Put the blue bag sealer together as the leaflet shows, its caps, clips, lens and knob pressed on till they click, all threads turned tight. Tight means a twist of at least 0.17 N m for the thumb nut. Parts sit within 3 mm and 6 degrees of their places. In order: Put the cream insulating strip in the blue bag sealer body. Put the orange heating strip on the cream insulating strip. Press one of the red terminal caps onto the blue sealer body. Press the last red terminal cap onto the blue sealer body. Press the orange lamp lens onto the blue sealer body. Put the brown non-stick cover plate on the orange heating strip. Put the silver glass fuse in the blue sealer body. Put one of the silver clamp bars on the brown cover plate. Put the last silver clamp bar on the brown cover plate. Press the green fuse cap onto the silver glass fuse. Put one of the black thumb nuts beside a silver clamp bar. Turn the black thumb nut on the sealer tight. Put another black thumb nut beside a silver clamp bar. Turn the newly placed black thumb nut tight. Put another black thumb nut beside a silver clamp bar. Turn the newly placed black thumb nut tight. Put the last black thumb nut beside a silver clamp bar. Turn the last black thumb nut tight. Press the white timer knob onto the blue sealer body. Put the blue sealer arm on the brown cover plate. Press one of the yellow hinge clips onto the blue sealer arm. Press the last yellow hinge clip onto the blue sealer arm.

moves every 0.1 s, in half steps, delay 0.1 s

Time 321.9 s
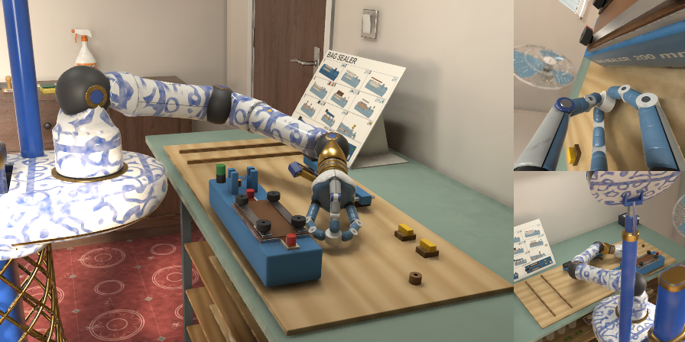C518 R537603478491532406503595532017t500495645i521511646m481510646e477569585

R500512500
R500508500
hold
hold
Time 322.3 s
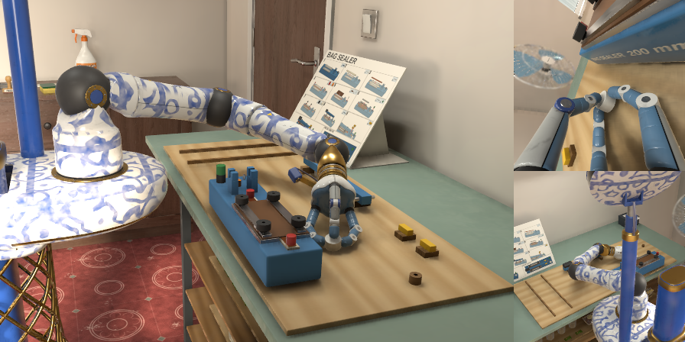C518 R537605478491532406503595532017t500495645i521511646m481510646e477570585

hold
R500502500
hold
R500502500
hold
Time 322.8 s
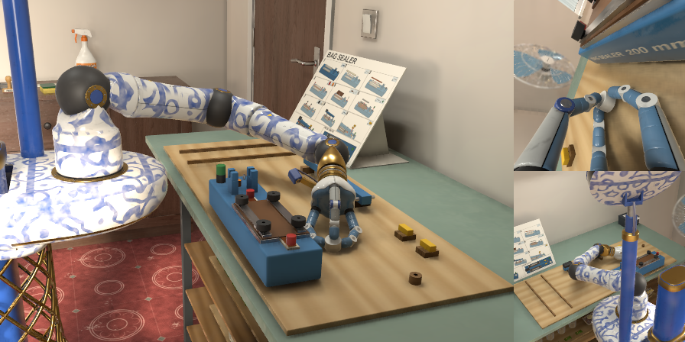C518 R537606478491532406503595532017t500495645i521511646m481510646e477571585

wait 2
R500502500
R500504500
hold
R500502498
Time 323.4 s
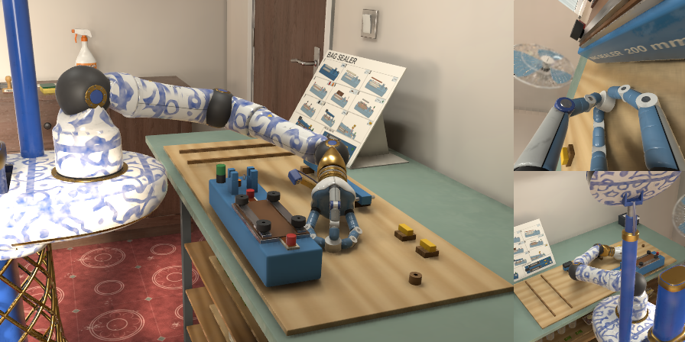C518 R537606478491532406503595532017t500495645i521511646m481510646e477571585

hold
hold
R500504498
R500506498
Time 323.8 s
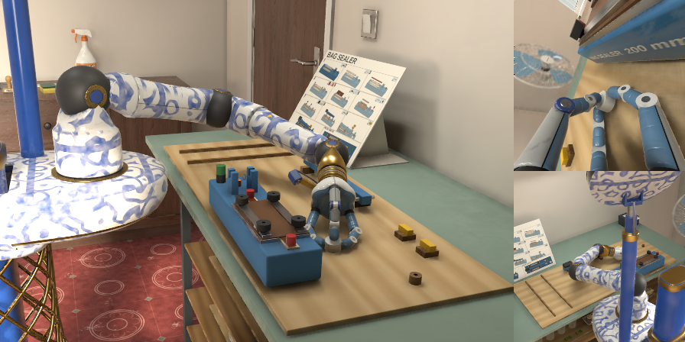C518 R537606478491532406503595532017t500495645i521510646m481510646e477571585

hold
hold
R498502498t500502499i494500498m506499498
R498500498t500501500i498500500m502500500
Rt500499500i501500500m499500500
